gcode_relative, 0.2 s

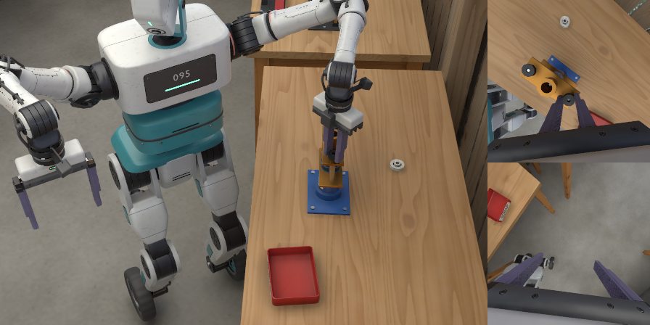R 472 -407 1193, 0 0 -100, 0 -100 0, 128. L 457 288 1033, 0 0 -100, 97 25 0, 29. Camera 1532 -491 2301, -64 31 -70, 45 89 -2

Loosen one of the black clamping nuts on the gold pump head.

T2 G91 G1 X0.0 Y0.0 Z0.0 A0.0 B0.0 C17.2 S43.7
